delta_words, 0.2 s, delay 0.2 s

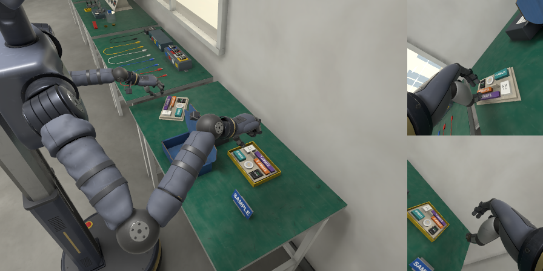R 155 619 637, 40 91 13, 64 -38 67, 48, tips 15 15 125, 23 78 125, 6 78 126, -10 40 66, -21 39 60. L -238 820 1174, 29 92 26, -92 34 -19, 21, tips 15 -29 124, 24 -65 125, 6 -65 126, -10 -40 66, -22 -39 60. Base. Camera 1753, 0 69 72, 100 -1 0

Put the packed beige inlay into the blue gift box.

R right 0 open 1t500499499i500500500m500500500r500500500l500500500 L right 36 down 1 away 7 tipnear 7 cw 12 tipleft 11 open 1t500501500i500500500m500500500r500500500l500500500 B500500500
